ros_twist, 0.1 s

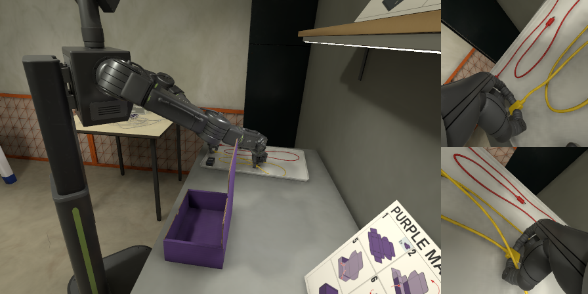R 654 -199 822, 0 0 -100, 84 55 0, 6, tips 15 25 90, 15 50 91, 5 38 53, -9 35 47, -18 35 43. L 545 5 840, 0 1 -100, -88 -47 -1, 3, tips 15 -27 90, 15 -49 91, 5 -38 53, -8 -34 48, -18 -34 43. Base. Camera -110 -977 1392, 53 75 -40, 82 -57 3

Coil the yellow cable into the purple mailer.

right_twist: {linear: {x: 0.000, y: 0.000, z: 0.000}, angular: {x: 0.00, y: 0.00, z: 0.00}}
right_gripper: {position: 0.000}
right_thumb: {thumb_x: 0.000, thumb_y: 0.000, thumb_z: 0.000}
right_index: {index_x: 0.000, index_y: 0.000, index_z: 0.000}
right_middle: {middle_x: 0.000, middle_y: 0.000, middle_z: 0.000}
right_ring: {ring_x: 0.000, ring_y: 0.000, ring_z: 0.000}
right_little: {little_x: 0.000, little_y: 0.000, little_z: 0.000}
left_twist: {linear: {x: 0.007, y: 0.047, z: 0.153}, angular: {x: 0.00, y: 0.00, z: 0.00}}
left_gripper: {position: 0.000}
left_thumb: {thumb_x: 0.000, thumb_y: 0.000, thumb_z: 0.000}
left_index: {index_x: 0.000, index_y: 0.000, index_z: 0.000}
left_middle: {middle_x: 0.000, middle_y: 0.000, middle_z: 0.000}
left_ring: {ring_x: 0.000, ring_y: 0.000, ring_z: 0.000}
left_little: {little_x: 0.000, little_y: 0.000, little_z: 0.000}
cmd_vel: {linear: {x: 0.000, y: 0.000}, angular: {z: 0.00}}
